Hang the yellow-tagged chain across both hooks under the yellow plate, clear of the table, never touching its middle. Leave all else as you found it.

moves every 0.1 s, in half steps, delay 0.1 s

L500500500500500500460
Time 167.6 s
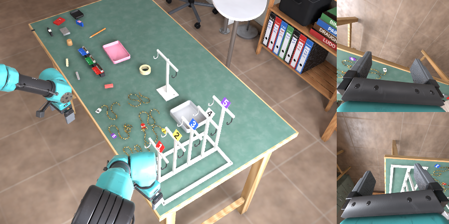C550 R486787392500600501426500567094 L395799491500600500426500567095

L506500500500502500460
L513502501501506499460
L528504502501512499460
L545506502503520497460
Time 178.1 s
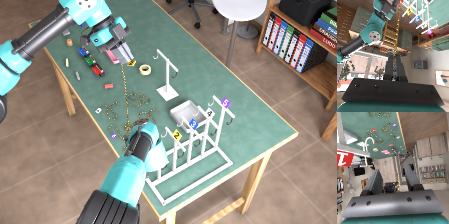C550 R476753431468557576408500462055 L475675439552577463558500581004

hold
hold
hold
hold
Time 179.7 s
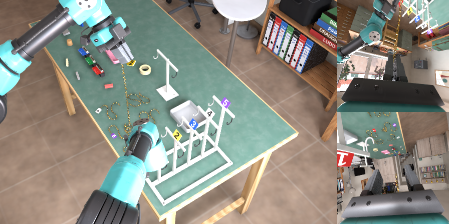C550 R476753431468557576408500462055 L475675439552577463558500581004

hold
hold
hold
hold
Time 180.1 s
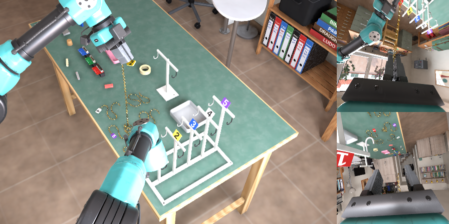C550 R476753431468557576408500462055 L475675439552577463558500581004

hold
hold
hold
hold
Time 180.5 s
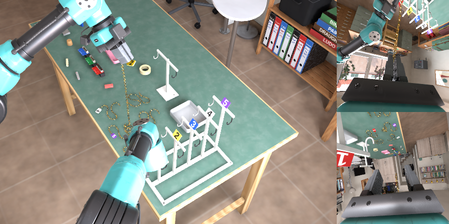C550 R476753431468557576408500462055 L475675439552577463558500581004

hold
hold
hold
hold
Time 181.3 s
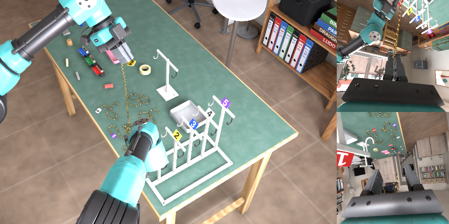C550 R476753431468557576408500462055 L475675439552577463558500581004

R495500509
R489500517500500500471
R482502530
R477502539
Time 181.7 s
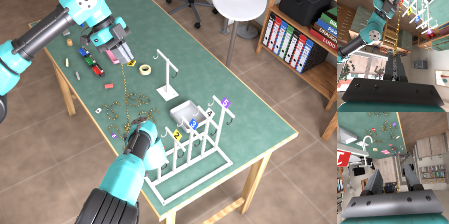C550 R475753433468557576408500461051 L475675439552577463558500581004

R477502542
R482500536
R489500526
R493500516
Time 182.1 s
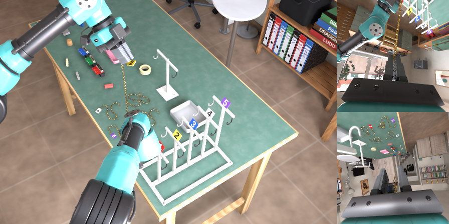C550 R471754441468557576408500462026 L475675439552577463558500581004

R496500507
hold
R500500500
R503500500500500500474
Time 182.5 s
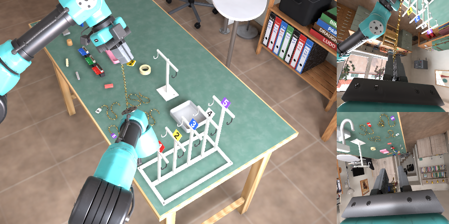C550 R470754444468557576408500461026 L475675439552577463558500581004

hold
R500500500
hold
hold
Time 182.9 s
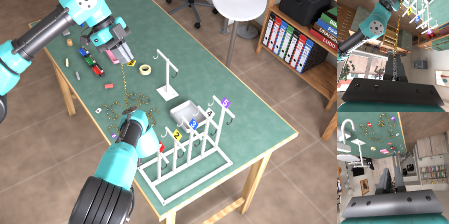C550 R470754444468557576408500461005 L475675439552577463558500581004

hold
hold
hold
R507500496 L501500501
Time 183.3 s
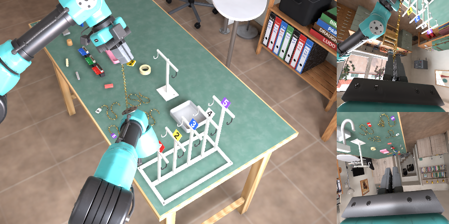C550 R470754444468557576408500461004 L475675439552577463558500581004

R515498487 L504502504499500499500
R530498474499500499500 L509506508
R544496465497500497500 L512508514499502499500
R561496453496500499500 L519518518499504499500
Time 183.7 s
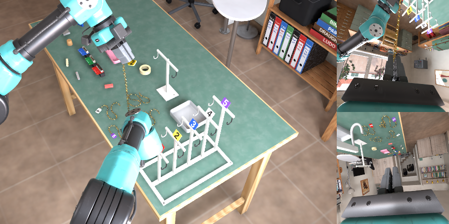C550 R473753441469558575408500462004 L476675440553576462558500581004

R572496442496500499500 L520528522499506499500
R579496437494502497500 L522542524499506499500
R581496439494502497500 L522556526499506499500
R578500444493500499500 L523568525497506497500
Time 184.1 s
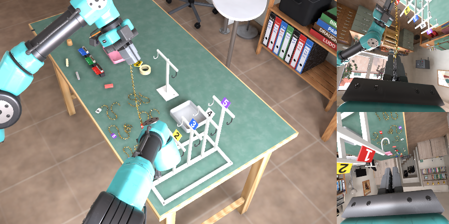C550 R489752428470560574407500462004 L480681445552575460561500579004

R576502446493500499500 L523580525497506497500
R571504452494502497500 L520590525500506497500
R565504457494502497500 L520594522500506497500
R559506465494500497500 L519596521499504499500
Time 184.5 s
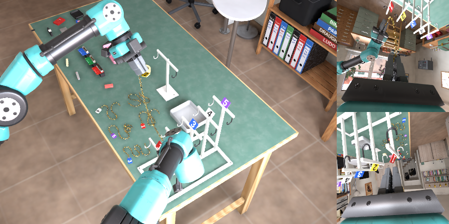C550 R505753416471564571407500463004 L485699450551574456565500576004

R550508470494500497500 L519598515499504499500
R543508475494502497500 L516596512499504499500
R538508481496502499500 L516592510499504499500
R531510485496500499500 L514584508499504499500
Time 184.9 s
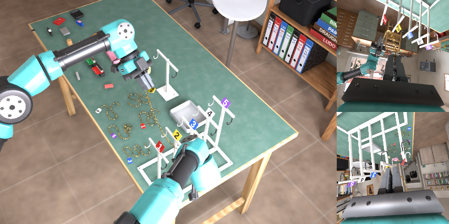C550 R516754410473568568407500463004 L489720454551572453568500574004

R524510490 L514578505499504499500
R520506494497502497500 L511566503
R515506495 L511558500500502500500
R511506497 L508542500
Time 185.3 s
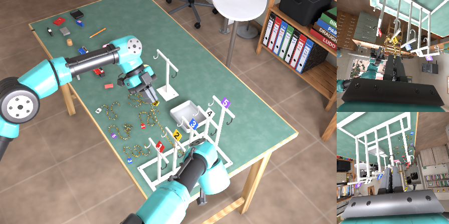C550 R522756407474570567407500464004 L493737455550571451570500572004

R508506497497500500500 L507534501499502499500
R504502498 L504522501
R503502500 L503516500
hold
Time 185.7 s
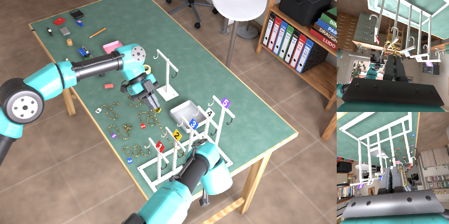C550 R524757406475571566407500464004 L494745455550570450571500571004

hold
hold
hold
hold
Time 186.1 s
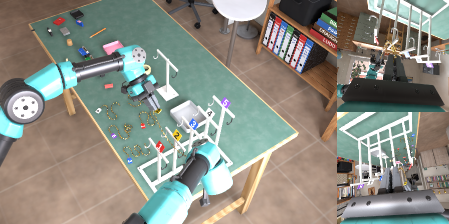C550 R524757406475571566407500464004 L494746455550571450570500571004

hold
hold
hold
hold
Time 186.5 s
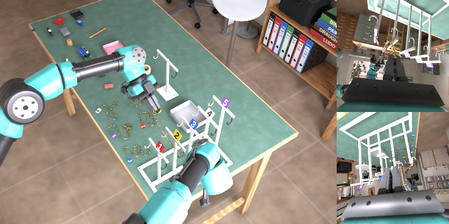C550 R524757406475571566407500464004 L494746455550571450570500571004

hold
hold
hold
hold
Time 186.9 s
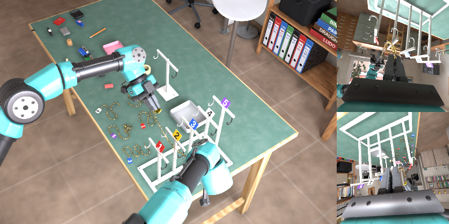C550 R524757406475571566407500464004 L494746455550571450570500571004

hold
hold
hold
hold
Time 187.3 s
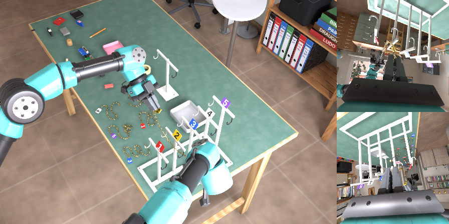C550 R524757406475571566407500464004 L494746455550571450570500571004

hold
hold
hold
hold
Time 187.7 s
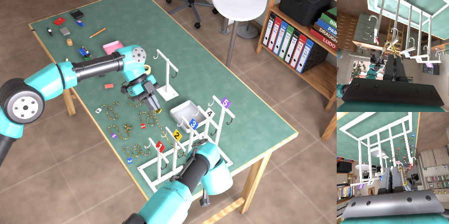C550 R524757406475571566407500464004 L494746455550571450570500571004

hold
hold
hold
hold
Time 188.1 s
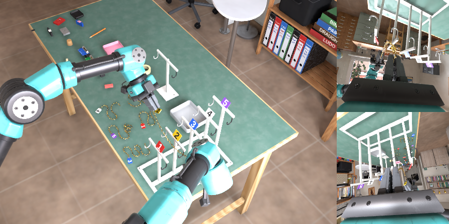C550 R524757406475571566407500464004 L494746455550571450570500571004

hold
hold
hold
hold
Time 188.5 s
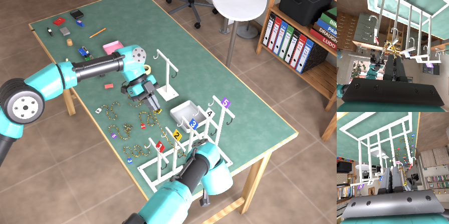C550 R524757406475571566407500464004 L494746455550571450570500571004

hold
hold
hold
hold
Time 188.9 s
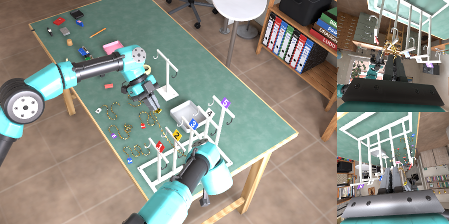C550 R524757406475571566407500464004 L494746455550571450570500571004

hold
hold
hold
R503504500 L500504503
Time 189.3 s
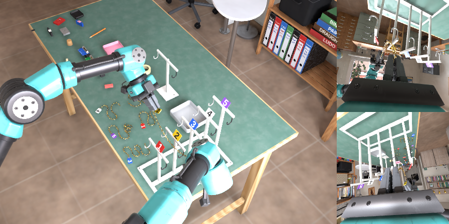C550 R524757406475571566407500464004 L494746455550571450570500571004

R506512500503500500500 L500510508497500497500
R509524503504500501500 L500520514494500494500
R511534503504500501500 L499530518493500493500
R513542504506500503500 L499538518490500490500
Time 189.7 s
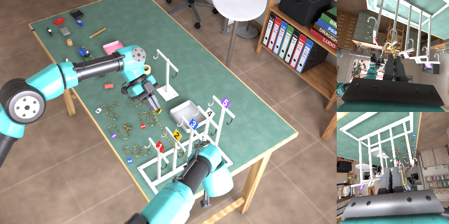C550 R525760407474570567407500464004 L494748457552568448571500571004

R510548504506500503500 L499542516488500486500
R506552506506500503500 L500546508488500486500
R499552507507500504500 L501550501487500488500
R495556509507500504500 L503556497487502488500
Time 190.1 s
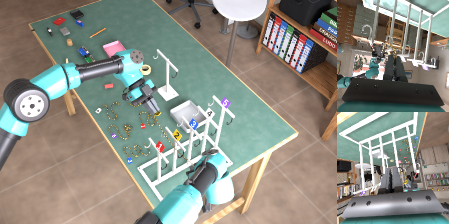C550 R528770408473566570407500464004 L494757460557559443570500571004

R493560510507500501500 L503556494487500488500
R490560513507500501500 L504556493487500488500
R488558516506500503500 L505552489487500488500
R485554522506500503500 L510548484487500488500
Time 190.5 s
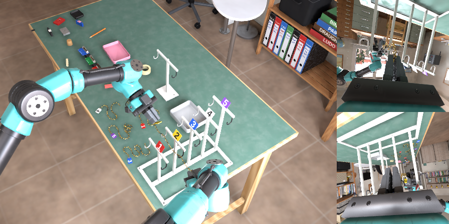C550 R526783410472562573407500464004 L495769458562548438571500571004

R481550529507500504500 L514544477488500486500
R481544529507500504500 L514538477490500488500
R482536527506500503500 L512532481490500490500
R486524520 L508522486493500493500
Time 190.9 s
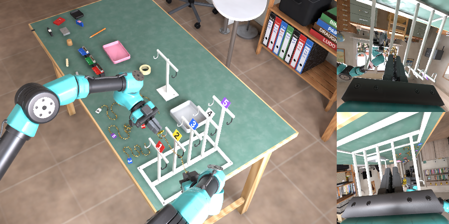C550 R522794416470558576407500464004 L497779454566536434571500571004

R492514512503500500500 L504514490496500496500
R497506503
hold
R500500500
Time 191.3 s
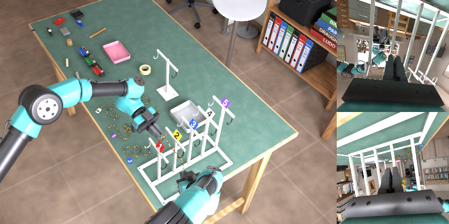C550 R520798419470556577407500464004 L499783452567531433571500571004

hold
hold
hold
hold
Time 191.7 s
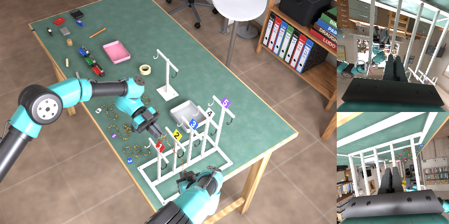C550 R520798419470556577407500464004 L499783452567531433571500571004

hold
hold
hold
L500500500500500500518
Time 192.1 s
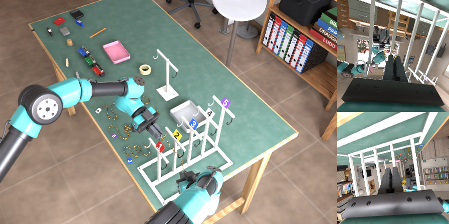C550 R520798419470556577407500464004 L499782452567531433571500571004

hold
hold
hold
hold
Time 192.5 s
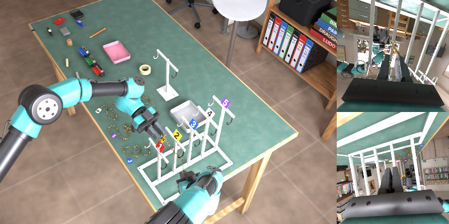C550 R520798419470556577407500464004 L499782452567531433571500571023

hold
R500500500500500500518
hold
hold
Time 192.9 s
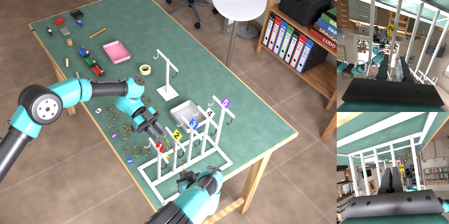C550 R520798419470556577407500464008 L499782452567531433571500571022

hold
R501498496500500500540 L497498503500500500540
R507494484500500500540 L489494512500500500540
R515486467500500500539 L475488526500500500540
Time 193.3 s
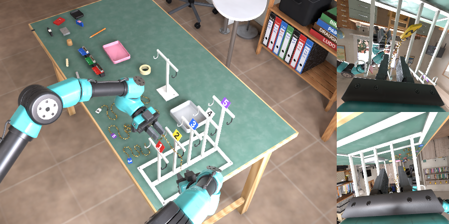C550 R521798419470556577407500464031 L498782452567531433571500571022

R525476441 L457478548500500500539
R533470421 L441470562
R536466416 L437466567
R532470423 L442470561
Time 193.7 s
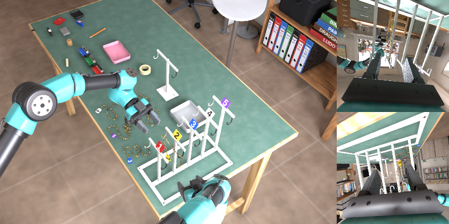C550 R526793407470556578407500464067 L490778462567531433571500571058

R525478441 L456478546
R515488464 L474488528
R507494484 L489494512
hold
